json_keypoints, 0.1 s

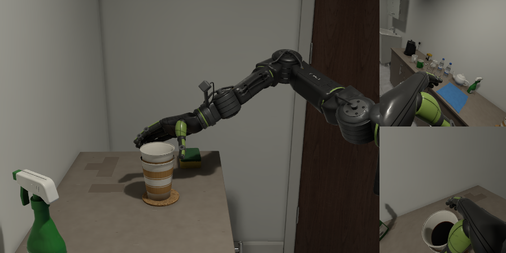R 411 -579 137, 79 13 -60, 20 -98 4, 96, tips 15 -26 115, 21 119 116, 4 119 117, -12 120 113, -28 116 93. L 323 57 378, 26 -81 -52, -96 -25 -10, 96, tips 15 12 123, 21 -106 124, 4 -106 125, -13 -107 122, -28 -104 102. Camera 1075 215 556, -66 -67 -32, -71 70 -1
{"right": {"points": [316.2, -594.5, 209.9, 399.3, -522.0, 134.9, 422.0, -635.6, 139.9], "thumb": [14.8, -25.6, 115.5], "index": [20.8, 118.8, 116.1], "middle": [3.8, 119.4, 117.3], "ring": [-12.4, 120.2, 113.1], "little": [-28.4, 116.5, 92.9]}, "left": {"points": [291.9, 154.9, 440.1, 267.6, 43.1, 371.8, 379.4, 71.6, 383.7], "thumb": [15.0, 12.0, 123.1], "index": [21.1, -105.6, 124.2], "middle": [4.0, -106.2, 125.3], "ring": [-12.6, -106.9, 121.5], "little": [-28.2, -104.4, 102.2]}}

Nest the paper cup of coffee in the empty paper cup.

{"right": {"points": [315.0, -594.6, 210.9, 398.0, -522.1, 135.9, 420.7, -635.8, 141.0], "thumb": [14.3, -25.3, 115.6], "index": [20.8, 118.3, 116.3], "middle": [3.9, 119.0, 117.4], "ring": [-12.5, 120.4, 113.0], "little": [-28.4, 116.3, 93.0]}, "left": {"points": [291.9, 154.9, 440.1, 267.5, 43.1, 371.8, 379.3, 71.5, 383.7]}}
